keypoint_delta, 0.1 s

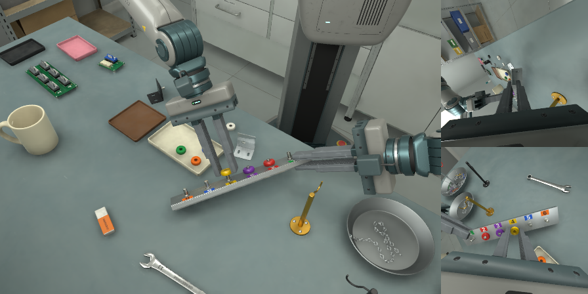R 10 545 409, 33 82 -47, -92 39 3, 23. L 165 534 419, -79 51 34, 29 80 -53, 11. Camera 617, 0 76 65, 100 0 0

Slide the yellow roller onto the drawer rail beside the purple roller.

R500502499479509501522491499 L500500500497491506504508494
